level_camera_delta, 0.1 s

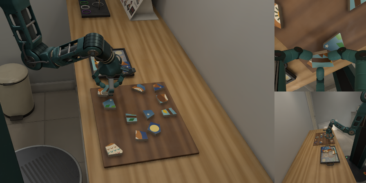R -60 749 929, 0 100 -1, -77 -1 -63, 38, tips 0 -27 137, 23 13 136, -24 14 136. Base. Camera 809, 4 63 78, 100 -7 0

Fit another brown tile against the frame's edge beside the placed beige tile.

R483499562500489500485t500508496i489494494m512493493 B500500500
